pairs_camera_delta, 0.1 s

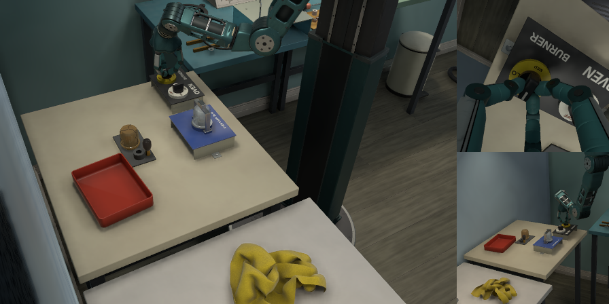R -202 -266 1513, -7 70 71, 49 64 -59, 11, tips 0 -19 152, 10 5 149, -9 5 149. Base. Camera 896, 4 -74 -67

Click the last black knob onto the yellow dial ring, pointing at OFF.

position x=-1 y=+3 z=+4 rotation rx=-0.6 ry=+0.8 rz=-1.0 grip=-11 thumb thumb_x=+0 thumb_y=+21 thumb_z=-10 index index_x=-19 index_y=-11 index_z=-13 middle middle_x=+19 middle_y=-11 middle_z=-12 | base forward=+0 left=+0 turn_left=+0.0
